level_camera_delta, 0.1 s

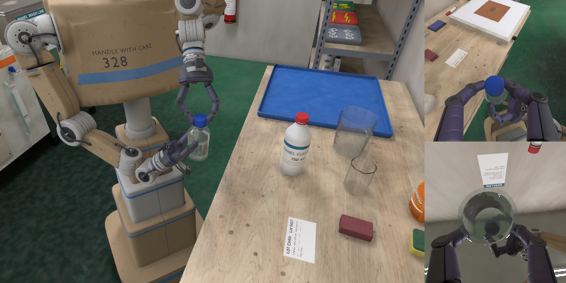R -38 495 672, 68 -72 -15, 17 -5 98, 51, tips 0 -41 146, 0 26 146. L -31 433 663, 9 73 -68, -97 -7 -21, 27, tips 0 21 145, 0 -23 146. Camera 690, 0 61 79, 100 -1 0

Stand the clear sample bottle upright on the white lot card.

R498501500500500500501t500498500i500502500 L500499501500500500485t500468484i500546472
